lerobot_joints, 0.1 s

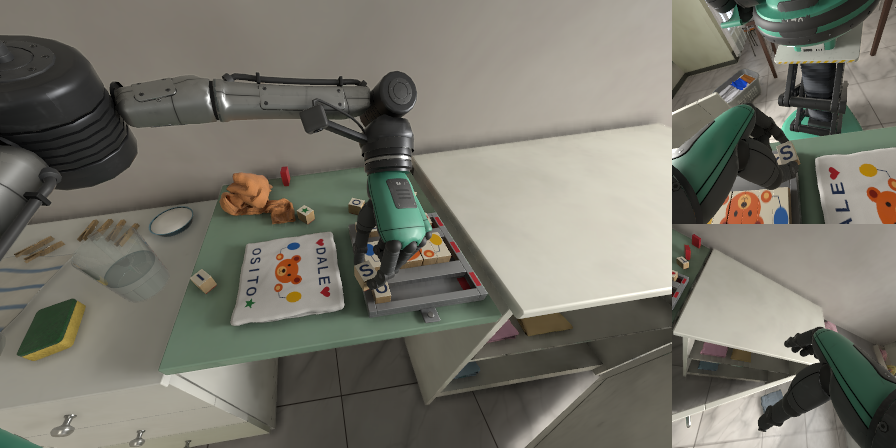R joints 75 129 -22 119 124 -77 10, 354 -408 312, 0 0 -100, 100 0 0, 96, tips 15 -12 123, 21 106 124, 4 106 125, -13 107 122, -28 104 102. L joints 123 24 -108 88 145 -93 -78, 415 50 84, -21 28 -94, 79 61 0, 14, tips 15 -25 124, 15 -65 125, 6 -45 63, -10 -42 56, -22 -41 51. Torso joints 129. Base. Head 15 28. Camera 213 23 376, 68 22 -70, 24 -97 -7
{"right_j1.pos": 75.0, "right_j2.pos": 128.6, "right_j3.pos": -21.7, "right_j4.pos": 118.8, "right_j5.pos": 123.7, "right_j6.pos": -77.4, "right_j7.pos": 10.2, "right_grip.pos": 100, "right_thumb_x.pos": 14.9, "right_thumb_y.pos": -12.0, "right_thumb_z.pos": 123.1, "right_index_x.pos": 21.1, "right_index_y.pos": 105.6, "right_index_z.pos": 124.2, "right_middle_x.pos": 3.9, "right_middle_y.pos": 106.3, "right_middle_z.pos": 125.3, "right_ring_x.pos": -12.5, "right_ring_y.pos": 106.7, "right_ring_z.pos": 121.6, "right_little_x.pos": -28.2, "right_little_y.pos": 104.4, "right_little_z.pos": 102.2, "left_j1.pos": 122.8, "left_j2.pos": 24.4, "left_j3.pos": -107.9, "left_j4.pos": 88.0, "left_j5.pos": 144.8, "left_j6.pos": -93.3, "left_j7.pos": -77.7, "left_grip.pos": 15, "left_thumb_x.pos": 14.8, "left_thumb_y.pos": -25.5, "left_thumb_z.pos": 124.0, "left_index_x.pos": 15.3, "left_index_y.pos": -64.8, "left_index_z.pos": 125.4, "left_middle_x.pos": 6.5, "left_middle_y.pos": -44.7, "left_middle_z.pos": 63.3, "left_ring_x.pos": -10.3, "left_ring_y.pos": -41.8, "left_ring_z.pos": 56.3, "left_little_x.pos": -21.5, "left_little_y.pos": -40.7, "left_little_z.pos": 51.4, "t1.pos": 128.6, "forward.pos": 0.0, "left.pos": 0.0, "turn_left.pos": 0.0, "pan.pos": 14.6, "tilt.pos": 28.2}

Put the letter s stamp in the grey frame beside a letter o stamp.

{"right_j1.pos": 75.0, "right_j2.pos": 128.6, "right_j3.pos": -21.7, "right_j4.pos": 118.9, "right_j5.pos": 123.8, "right_j6.pos": -77.4, "right_j7.pos": 10.3, "right_grip.pos": 100, "right_thumb_x.pos": 14.9, "right_thumb_y.pos": -12.0, "right_thumb_z.pos": 123.1, "right_index_x.pos": 21.1, "right_index_y.pos": 105.6, "right_index_z.pos": 124.3, "right_middle_x.pos": 3.9, "right_middle_y.pos": 106.3, "right_middle_z.pos": 125.3, "right_ring_x.pos": -12.6, "right_ring_y.pos": 106.7, "right_ring_z.pos": 121.6, "right_little_x.pos": -28.2, "right_little_y.pos": 104.3, "right_little_z.pos": 102.2, "left_j1.pos": 120.4, "left_j2.pos": 11.5, "left_j3.pos": -106.8, "left_j4.pos": 76.2, "left_j5.pos": 142.9, "left_j6.pos": -100.9, "left_j7.pos": -87.3, "left_grip.pos": 0, "left_thumb_x.pos": 16.0, "left_thumb_y.pos": -40.8, "left_thumb_z.pos": 120.2, "left_index_x.pos": 16.7, "left_index_y.pos": -51.5, "left_index_z.pos": 121.3, "left_middle_x.pos": 6.4, "left_middle_y.pos": -44.3, "left_middle_z.pos": 63.5, "left_ring_x.pos": -10.5, "left_ring_y.pos": -42.0, "left_ring_z.pos": 55.8, "left_little_x.pos": -21.3, "left_little_y.pos": -41.3, "left_little_z.pos": 50.8, "t1.pos": 129.0, "forward.pos": 0.0, "left.pos": 0.0, "turn_left.pos": 0.0, "pan.pos": 14.6, "tilt.pos": 28.2}
